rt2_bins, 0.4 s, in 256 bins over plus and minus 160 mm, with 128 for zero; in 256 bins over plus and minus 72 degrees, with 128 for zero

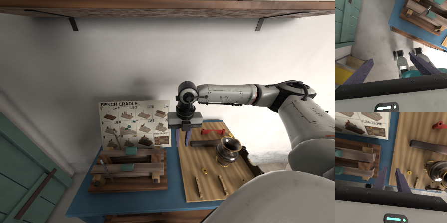R 391 -285 180, 1 0 -100, -50 -87 0, 31. L 300 230 348, 0 0 -100, 0 -100 0, 128. Base. Head -33 35. Camera 144 -48 598, 69 -45 -58, -54 -84 0

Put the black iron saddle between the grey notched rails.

0 84 65 132 128 128 128 193 128 128 128 128 128 128 0 128 128 128 128 128
